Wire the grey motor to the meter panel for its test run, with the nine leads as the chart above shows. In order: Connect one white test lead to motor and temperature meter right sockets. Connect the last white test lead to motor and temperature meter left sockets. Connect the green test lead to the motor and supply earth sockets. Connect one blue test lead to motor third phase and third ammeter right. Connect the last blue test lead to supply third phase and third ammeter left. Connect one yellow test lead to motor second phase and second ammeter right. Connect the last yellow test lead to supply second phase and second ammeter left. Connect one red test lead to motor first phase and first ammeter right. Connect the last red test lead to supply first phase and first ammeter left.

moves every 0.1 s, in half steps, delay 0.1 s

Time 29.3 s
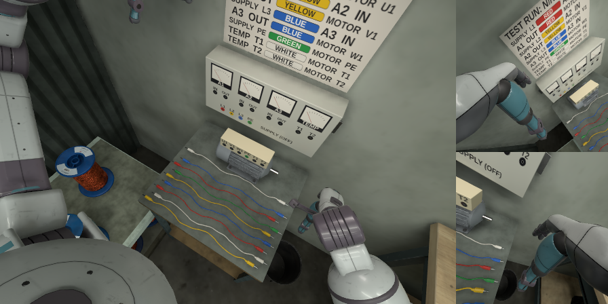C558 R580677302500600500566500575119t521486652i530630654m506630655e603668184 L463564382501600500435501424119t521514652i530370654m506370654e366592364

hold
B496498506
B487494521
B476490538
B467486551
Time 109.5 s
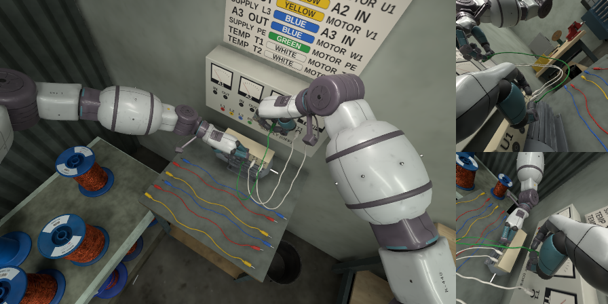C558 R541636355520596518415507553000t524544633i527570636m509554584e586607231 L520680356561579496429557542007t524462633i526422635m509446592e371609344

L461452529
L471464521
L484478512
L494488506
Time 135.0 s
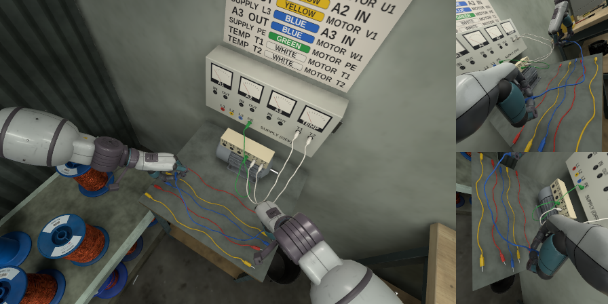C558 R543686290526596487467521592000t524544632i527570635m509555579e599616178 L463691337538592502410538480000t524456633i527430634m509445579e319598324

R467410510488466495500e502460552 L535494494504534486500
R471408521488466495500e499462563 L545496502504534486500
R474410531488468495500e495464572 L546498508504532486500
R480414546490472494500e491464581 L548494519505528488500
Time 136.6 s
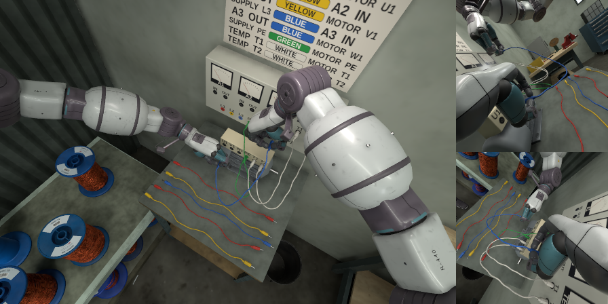C558 R541643344543590490424542549000t524544632i527570635m509555579e582597239 L505688352555581482427558537000t524456633i527430634m509445579e364606343

R527526556e475510533 L542502508
R520518539e483506523 L530500508
R515510526 L520498507502500499500
R511510515 L510502506
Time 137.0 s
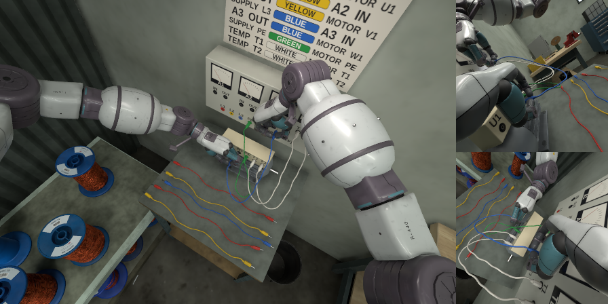C558 R547648357543590491424541550000t524544632i527570635m509555579e576598247 L515688354556581483427558537000t524456633i527430634m509445579e374607345

R506502510 L507498505
L504500502
L502502499
hold
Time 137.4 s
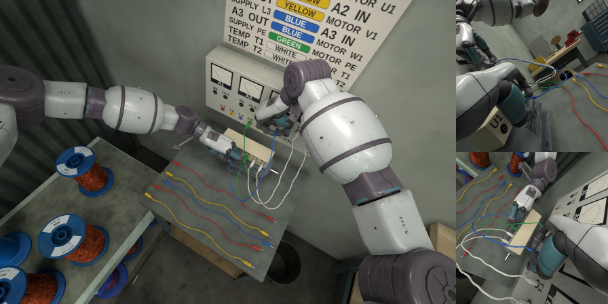C558 R548650360543590491424542550000t524544632i527570635m509555579e575599248 L516689355556581483427558537000t524456633i527430634m509445579e375608345

hold
hold
R503502505 L503500505
R506502510 L506500510
R505502513 L509500511
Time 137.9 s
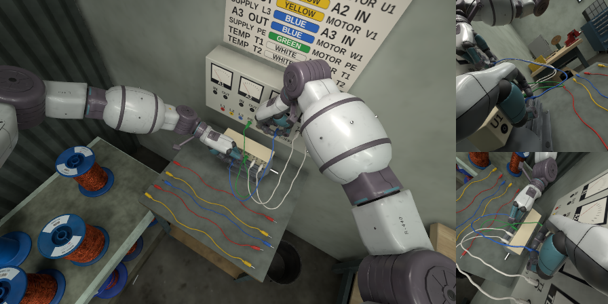C558 R549650360543590491424542550000t524544632i527570635m509555579e575599248 L517689355556581483427558537000t524456633i527430634m509445579e376608345

R507500512 L509500511
R506500510 L507500512
R505500509 L505500509502502499500
R503500505 L503500505
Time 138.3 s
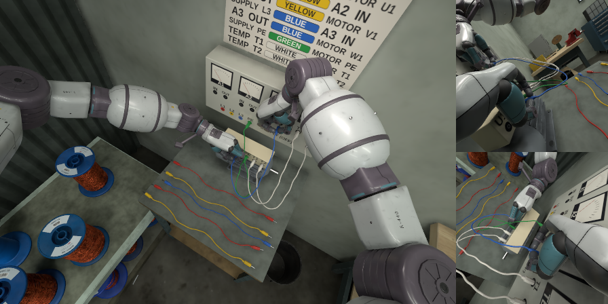C558 R550650363543590491424542550000t524544632i527570635m509555579e574599250 L519689358556581483427558537000t524456633i527430634m509445579e378608345

hold
hold
hold
hold
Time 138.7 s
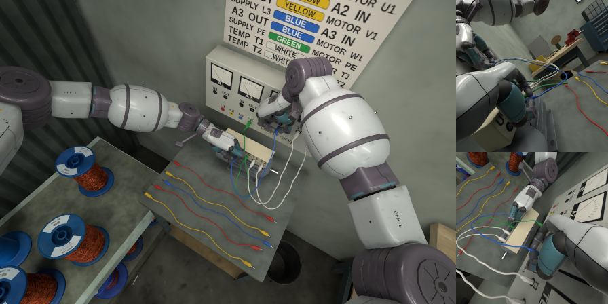C558 R550650363543590491424542550000t524544633i527570635m509555579e573599251 L519689358556581483428558538000t524456633i527430634m509445579e379608345

L501500502
hold
hold
R499498503503498498500 L499498503503496498500
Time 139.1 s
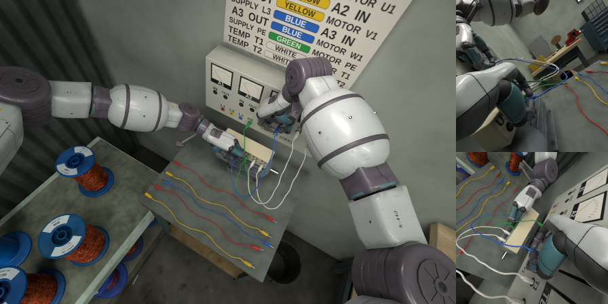C558 R550650363543590491424542550000t524544633i527570635m509555579e574599251 L519689358556581483428558538000t524456633i527430634m509445579e379608345

R498496504507496496500t501509496i501492496m500500501 L499494503507492496500t501491496i501508496m500499501
R495494503510494494500t502514493i502487493 L499492503509492495500t502486493i503513493
R495494503512494493500t502515493i503486492 L498494504510492494500t502485493i503514493
R498496504509496495500i503485492m500500499 L498496504t502485493m500500499
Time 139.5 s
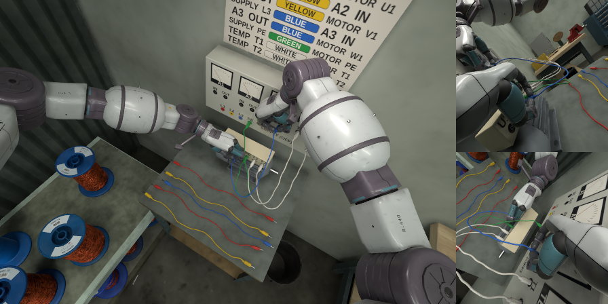C558 R550649364547588498424541550000t524545632i527570635m509555580e575599249 L519687359559580490427558537000t525455633i530430635m509444580e375609345

R499494505 L500496504
R500496509503498501500 L504496507t501485492
R501498511 L505498509
R501500511 L503500510
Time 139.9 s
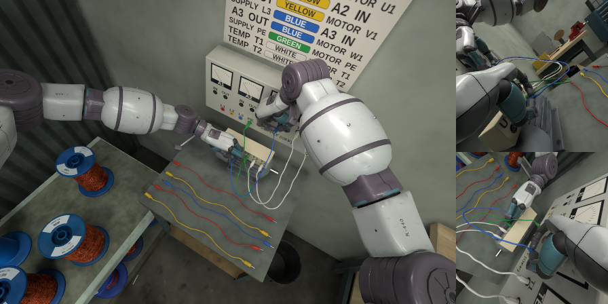C558 R550648365548588502424541550000t525544633i530569635m509555579e576599248 L519687359560580492428558537000t526455633i530431635m509445579e374610345

R501500511 L503500510
R500500509 Lt500484492i500514492
hold
hold
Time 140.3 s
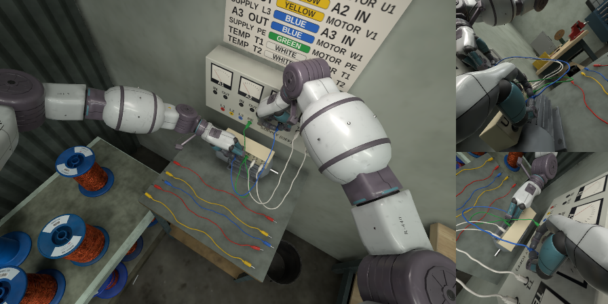C558 R551648366548588502423540550000t525544633i530569636m509555579e575599248 L519687360560580492428558537000t525455633i528430636m509445579e374610345

hold
hold
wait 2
Rt501508496i500492495 Lt502485492i503514492m500500501
R497500502t501500500i500499500 L499500503t501492496i501506496m500501506
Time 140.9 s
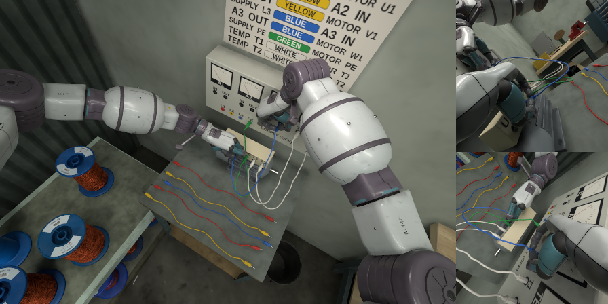C558 R551648366548588502423541550000t525544633i530569636m509555579e575599248 L519687360560580492428558538000t524455633i527430636m509445579e374610345

Rt500499500i500501500 Lt500500499i499498499m500499509
R496500500 L498498497t499503500i497494500m500501511
R496502498498500501500t499499499i500501499 L497500495502500499500t499504500i499495500m499500508
R498504492497498499500 L497504490503502498500i498496500
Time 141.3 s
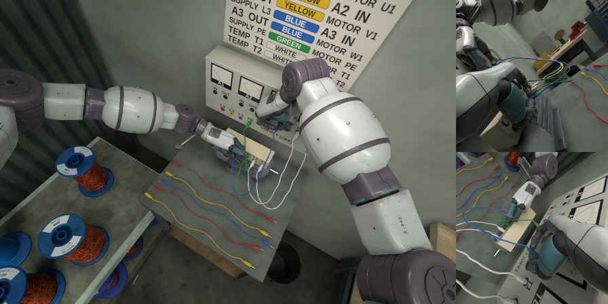C558 R550648366548588502423540550000t525543634i530570636m509555579e575599249 L519687361560580493428558537000t525456633i528428635m509445588e374610345

R496504489497496499500t500497500i500503500 L496506489506502499500i499499500m500500502
R497504486497494499500t500497500e505496493 L498504488506502499500
R498504488e503494494 L498502488503502498500i500501500
R498504492498498501500t500501500i499502500m500499506 L499502489503502498500t500499500
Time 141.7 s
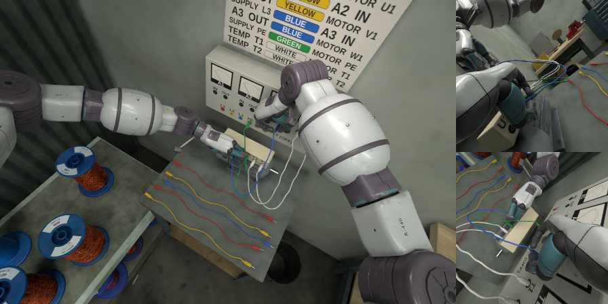C558 R549649364548588502422542547004t525540633i530573636m509555579e576599248 L519688358561579495429557540004t524459633i526424635m509446593e372611344

R498504497498498501500i498502500m500498509
Rm500498509
Ri498501499m500500507
Rm500501505
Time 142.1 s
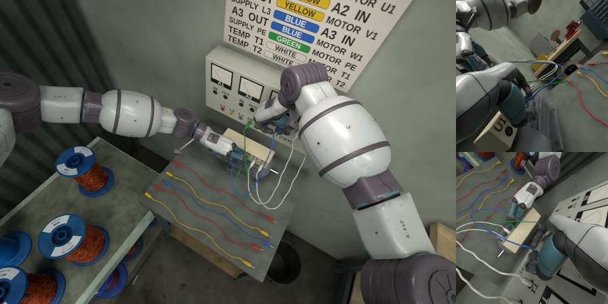C558 R549650362548588502421542546003t525541633i528575636m509553587e576599247 L518688357561579496429557542002t524458633i527425635m509446593e372611344

Ri499500500
Rt500503500i500496500 Lt500497500i500503500
Rt499505500 Lt500496500i501505500
R501500502i500495500 L501500502t500496500i501505500
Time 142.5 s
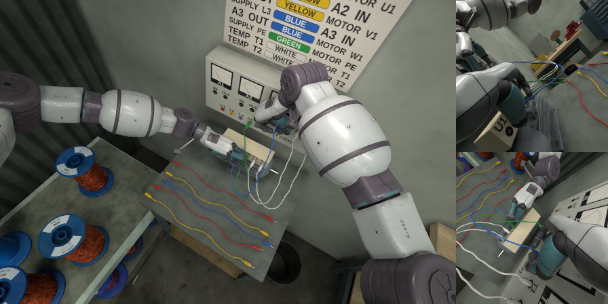C558 R549650362548588502421542546002t525542633i527574635m509554592e576599247 L518688357561579496429557542001t524458633i527426635m509446593e372611344

Rt500504500i501496500 Lt500496500i501505500
Rt500498500i501496500 Lt500502500i500505500
Rt500501499i500498499 Lt500498498i500503498m500500499
Rt501508496i501492496m500500497 L501500502t501490495i502509495m500500497
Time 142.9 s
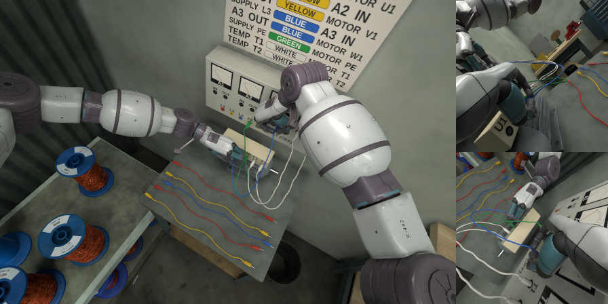C558 R549650363548588502421542546000t524545633i528570636m509554592e576599247 L518688357561579496429557542000t524455634i527431636m509446593e372611344

R501502502t502515493i503488493m500499496 L502500503t502484492i503513492m500501496
R503502505t502516492i503486492m500500496 L503500505m500500496
R504504511m500500496 L506502510t501489495i501510495m500500496
R506506515m500500496 L510502513t500487494i500511494m500500496
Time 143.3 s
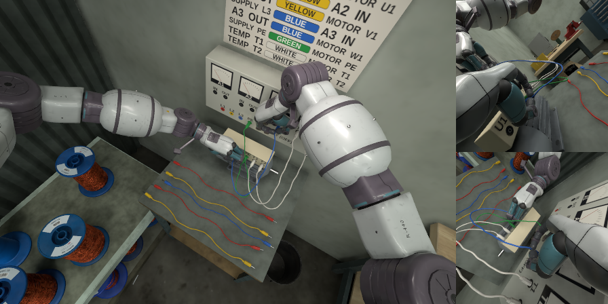C558 R549650363548588502422542546000t526547632i530567635m509554588e576599247 L519688357561579496429557542000t526453632i530433635m509446589e372611344

R508506518m500500496 L512502516t501486493i501512492m500500496
R512506521m500500496 L512502521t501485492i503513492m500500496
R513508523m500500496 L512504525t501485493m500500496
R513510523 L513504527t500485493m500500496
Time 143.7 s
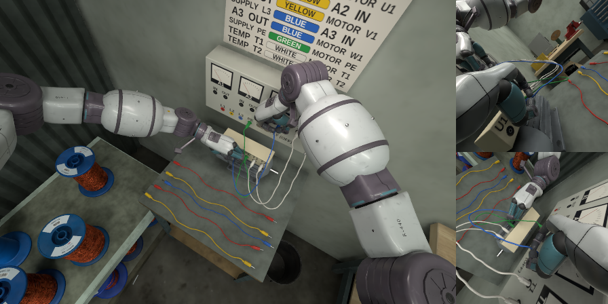C558 R550650364548588502422542546000t526547632i528567634m509554583e575600249 L519688358562579496430557542000t527454632i528433634m509446584e374612344

R513510523m500501497 L513504523m500499497
R514510524 L513502523
L513504523
hold
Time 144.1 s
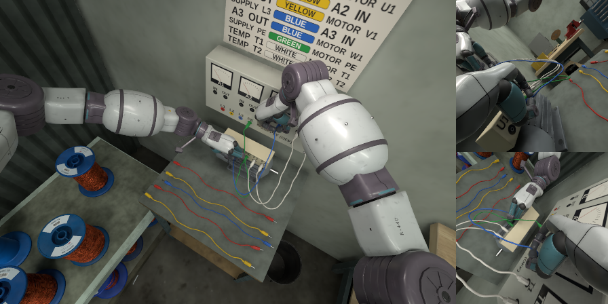C558 R550650365548588502421542546000t526546632i528566634m509555579e574600249 L520688359562579496430557542000t527454632i528433634m509445579e375612344

hold
R511508519 L510504517
R510506513 L505502513
R507504508 L502502508
R504502502 L499500503
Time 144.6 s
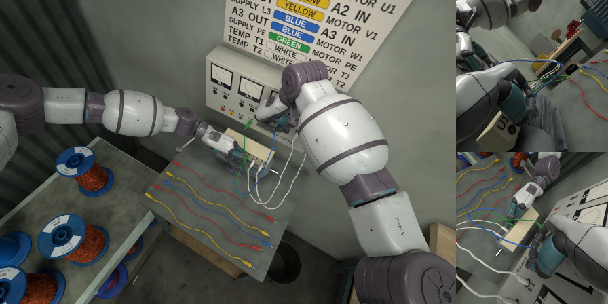C558 R550650365548588503421542546000t526546632i528566634m509555579e575600249 L520688359562579496430557542000t527454632i528433634m509445579e374612344

R499500498 L498500501
R498500497 L497500499
R498500497
L499498498
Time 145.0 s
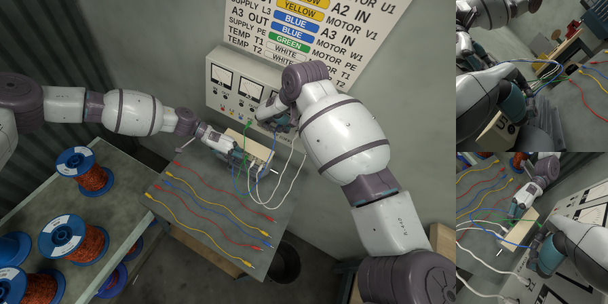C558 R550650364548588502422542546000t525547632i528566634m509555579e576600248 L519688359561579496429557542000t526453632i528433634m509445579e373612344

Lt501487494i503512494m500499499
Lt500491496i501508496m500499498
Rm500501500 Lt500493497i498506497
Rt501512494i502490494m500501501 L500498500t500495498i496503498m500500501
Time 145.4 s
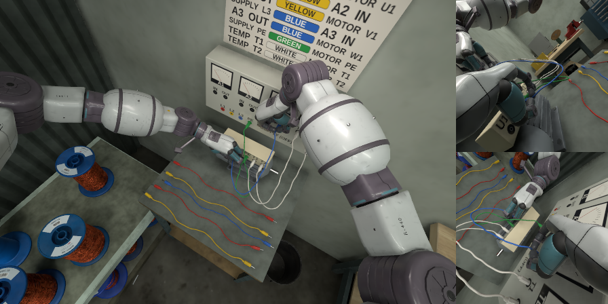C558 R550650364548588502422542546000t525547632i528567634m509555579e576600248 L519688358561579496429557542000t525453632i533435634m509444578e373611344

R499500498t500504498i500499498m500499506 Lt501500499i499498499m500501507
Rt500495501i499508501m500499511 L502498503t501506501i499491500m500502512
R497500499t500492502i499510501m499501509 Lt500508501i498490500m500500509
Rt500491502i499510501m499500507 Lt500507501i498491501m500500507
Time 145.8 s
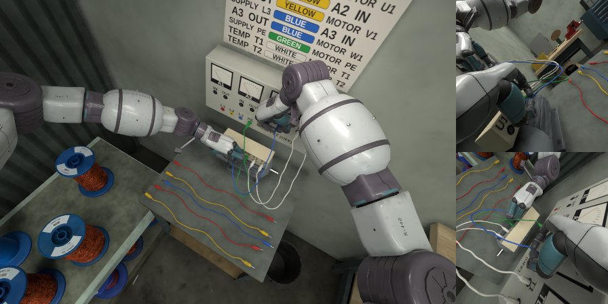C558 R550650364548588502422542546000t525546632i527570635m509554585e575600248 L519688358561579496429557542000t524455633i528430634m509445585e373611344

R498498501t499495500i499505500m500500503 L497498499t500504500i499496501m500500504
R495492499i500501500m500500502 L493494500t500501500
R491482496t500501500i500499500m500500501 L486486499i500501500
R485468497 L478476501t500499500i500501500m500500501
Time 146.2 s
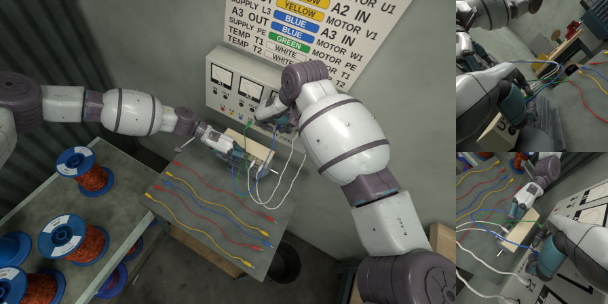C558 R549649364548588502421542546008t524538633i526579635m508555592e575600248 L519687358561579496429557542008t524462633i526421635m509446592e372611344

R479454500e497472506 L469462506
R478440506e491462512 L461450516
R483426510e487460517 L453444527
R486426512e483462519 L458446531
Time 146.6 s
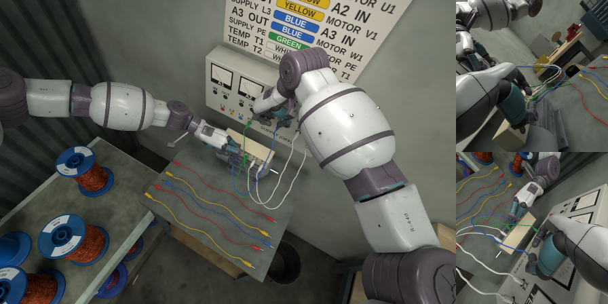C558 R545640364548588502421542546007t524539634i526578635m508555593e575594249 L512680360561579496429557542007t524461633i526422635m509446593e366605344

R488444511 L466460524
R492464509 L480472518
R499482505 L491486508
R501494502
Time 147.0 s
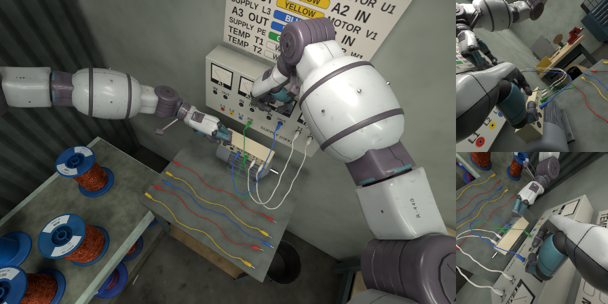C558 R542627366548588502421542546007t524539634i526578635m508555593e571588253 L505670365562579496430557542007t524461633i526422635m509446593e359599343

hold
L500498500
hold
hold
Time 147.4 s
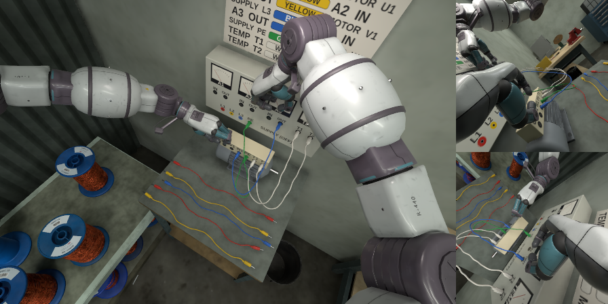C558 R543626366548588502421542546007t524539634i526578635m508555593e571587253 L504670365561579496429557542007t524461633i526422635m509446593e359598343

hold
L501500502
hold
L501500502
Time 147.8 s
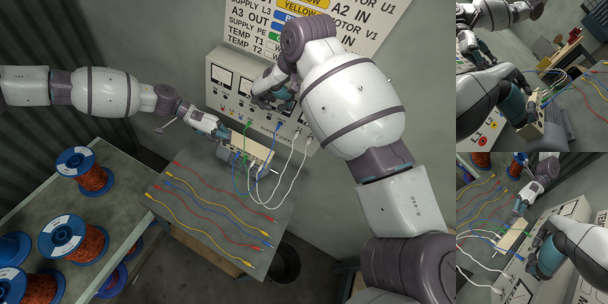C558 R543626366548588502421542546007t524539634i526578635m508555593e571587253 L504669365561579496429557542007t524461633i526422635m509446593e359598343

hold
hold
L497500499
R501502490500502500500 L489504497499496503500
R504506475501506502500 L478506494498492504500
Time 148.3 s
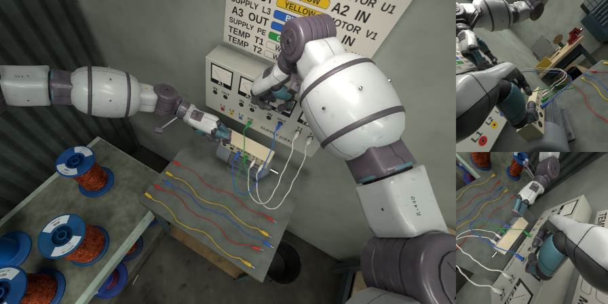C558 R543626366548588502421542546007t524539634i526578635m508555593e571587253 L504670366561579496429557542007t524461633i526422635m509446593e359598343

R509510451504510502500 L461510488496484505500
R516512431504514502500 L444514483493478508500
R521512412505518504500e558512416 L432516486493472511500
R527514402507524508500e562512403 L429518488491470512500
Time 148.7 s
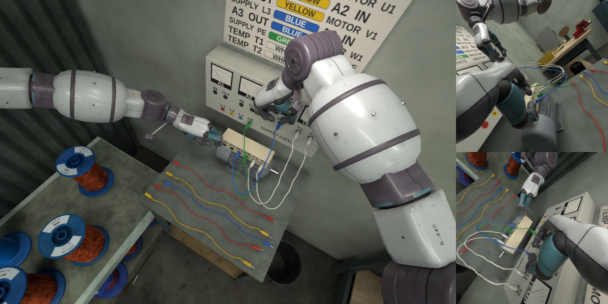C558 R545629354547588500425540553007t524539634i526578635m508555593e578590244 L494672364557582501421555529007t524461633i526422635m509446593e349597340

R534516398505528509500e560516395 L431520491489468513500
R539518399506530510500e553518391 L434524496489466513500
R541516403508532509500e547516385 L436522502490468515500
R541516403506532510500e539514386 L436522502490468515500
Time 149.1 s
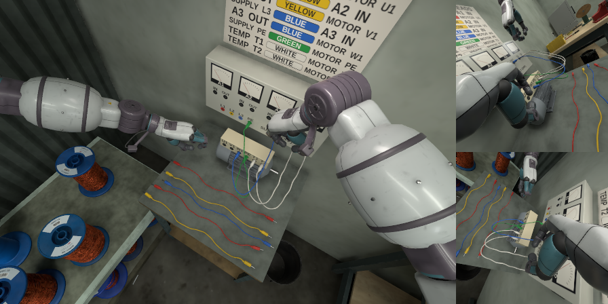C558 R552632332541591496436532570007t524539634i526578635m508555593e591593221 L478678362548587507412548504007t524461633i526422635m509446593e334593333

R540516406506532510500 L439520502490466515500
R536520410508534509500 L438522501490466515500
R528528420507534508500 L438524501490468515500
R520534434507534508500 L439522502490468515500
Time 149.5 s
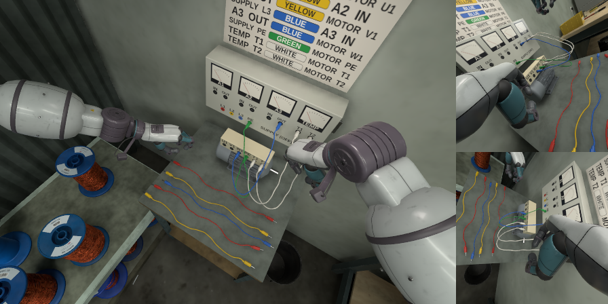C558 R560636312534594492454523586007t524539634i526578635m508555593e599596196 L464682363537592511410538478007t524461633i526422635m509446593e326588328

R510542448508534509500 L446522498490466515500
R503548457508534509500 L455524494490466515500e478504485
R498550460508534509500 L466526485490468515500e480522489
R496550461508534509500e500512447 L475528477490468515500e485534495
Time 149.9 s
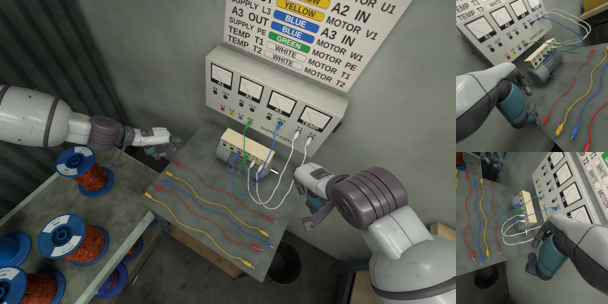C558 R561646301525596490477516596007t524539634i526578635m508555593e601600180 L453687362525596511416527453007t524461633i526422635m509446593e320585324

R498552460508534509500 L481528471490468515500e491540496
R499548462509534508500 L485526469492468514500e497540499
R498554460508536509500 L484532468490466515500e504546502
R497550463509536508500 L486530471490466515500e512536509
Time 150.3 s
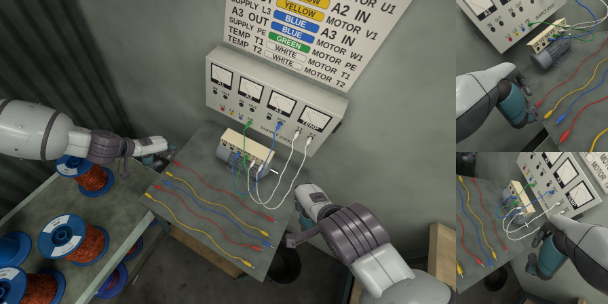C558 R560657292516598491502509600007t524539634i526578635m508555593e600604168 L448694356513599508428515432007t524461633i526422635m509446593e318593323

R497552463509534508500 L487528473492470514500
R498556460508534509500 L488528475494474513500
R496556465507532508500 L492524482494478510500
R496562472506528506500 L494524485495484507500
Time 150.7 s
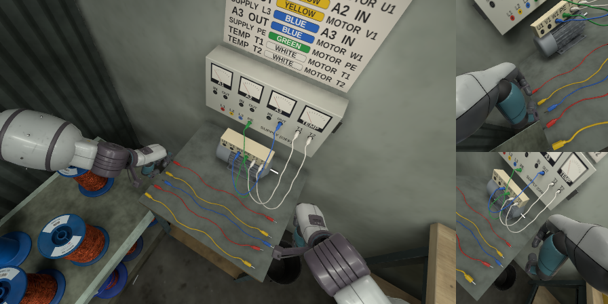C558 R560669284507600495528503596007t524539634i526578635m508555593e599607158 L444700350503600503444504417007t524461633i526422635m509446593e321599326

R493570483506522506500 L498516492
R493574492505518504500 L501510497499498503500
R490582499504514502500e497528511 L500506500
R490586503504512502500e497530518
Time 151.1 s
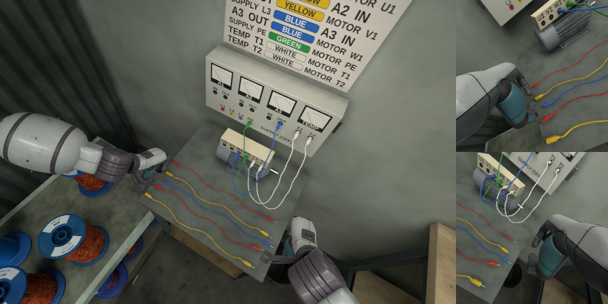C558 R558684281502600497543501590007t524539634i526578635m508555593e598612156 L444703348500600501449501414007t524461633i526422635m509446593e324601327

R491578505504510502500e497532518
R492570502503508501500 L500502500
R495552503503506501500
R497534502
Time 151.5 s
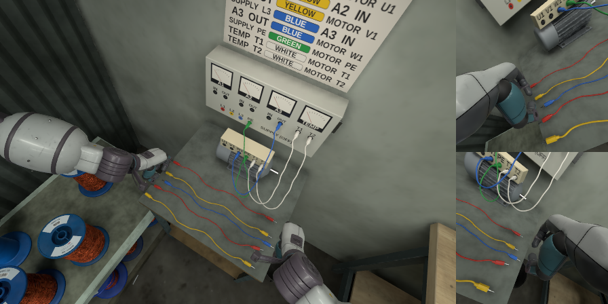C558 R556701282500600499549500587007t524539634i526578635m508555593e597619159 L444703348500600501449501414007t524461633i526422635m509446593e325601328

R498520501
R500510500
hold
hold
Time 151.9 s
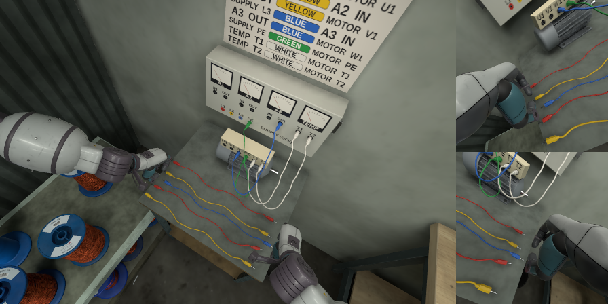C558 R556704282500600500550500587007t524539634i526578635m508555593e597622160 L444703348500600501449501414007t524461633i526422635m509446593e324601328

hold
R492518502 L509516495
R487538505500502500500 L516534488
R483558510 L526556485e542528522
R482566513 L531566482502498499500e552532526
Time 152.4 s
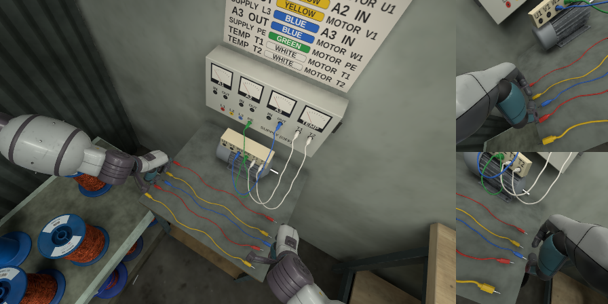C558 R554708282500600500550500586007t524539634i526578635m508555593e596624162 L445707347500600501449501414007t524461633i526422635m509446593e327603329

R484562509 L523562484
R490546503e495522515 L511548491
R492524502e497510511 L503528498
R490512503502500499500e497508511 L497518499
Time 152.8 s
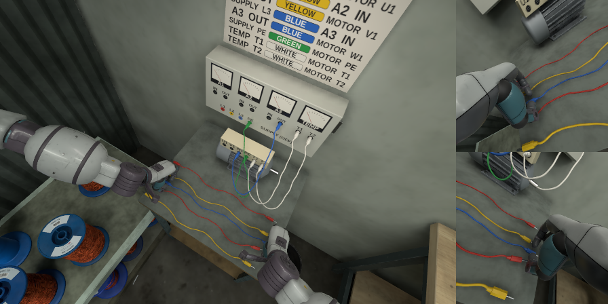C558 R552721284500600499551500586007t524539634i526578635m508555593e595631167 L451720344500600501450501414007t524461633i526422635m509446593e336609333

R490508503
R495506503 L498504501
R497506502
hold
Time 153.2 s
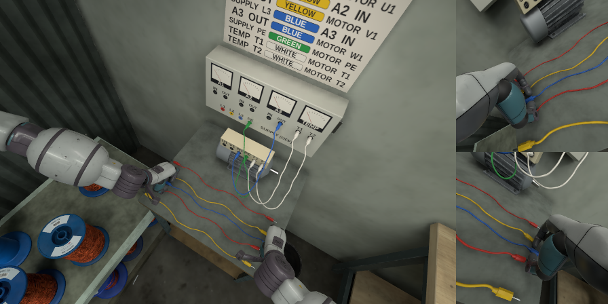C558 R550722285501600500551499586006t524539633i526577635m508555593e595632168 L450722344500600502450502414007t524461633i526423635m509446593e336610333

Rt500499500
hold
Li500499501
Rt500499500i500501501
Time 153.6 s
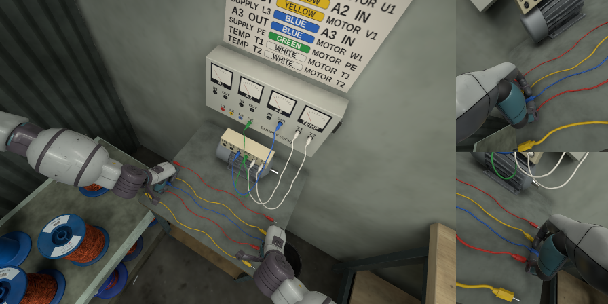C558 R550722285501600501551499586007t524539633i526577635m508555593e595632168 L450722344501600502450502414006t524461633i526423635m509446593e336610333

hold
Li499499501
hold
hold
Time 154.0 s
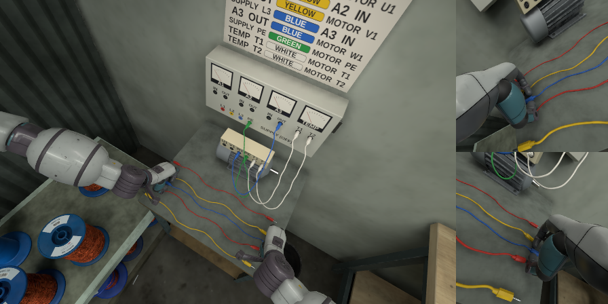C558 R550722285501600501551499586007t524538633i526577635m508555593e595633168 L450722344501600502450502414006t524461633i526423635m509446593e336610333

hold
hold
R500506500t500504500i500497501 Lt500497500i500503501
R501506502t500505500i500496500 L499504503t500495500i501505501
Rt500505500i500495500 Li501505500
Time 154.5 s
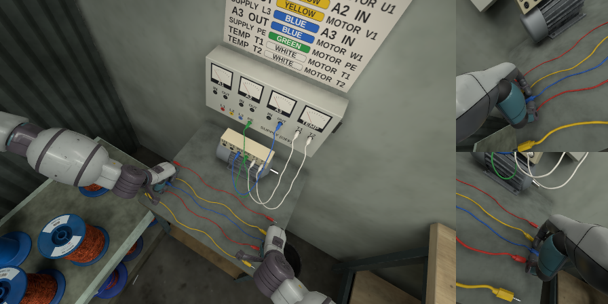C558 R550722285501600501551499586006t524539633i526577635m508555593e594633168 L450722344501600502450502414006t524461633i526423635m509446593e336610333

Rt500503500i500495500 Lt500496500i501505500
R500506500t500503500i500496501 Lt500497500i500505500
Rt500498500i500501501 Lt500500499i500501500
Rt500500499i500500499 Lt500497498i500503499m500500497
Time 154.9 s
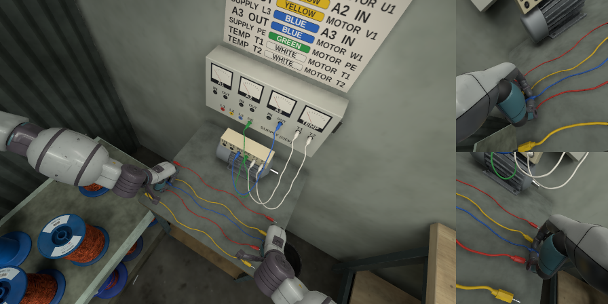C558 R550722285501600501551499586000t524544633i527571635m508555593e595633168 L450722345501600502450502414000t524456634i527429635m509446593e336610333

Rt501503498i501498498m500500496 L498504501t501494497i501505498m500501496
Rt501505497i501496498 Li501506498m500501496
Rt501504498m500500496 Lm500500496
R497500499t500504499m500500496 L500496500m500500496
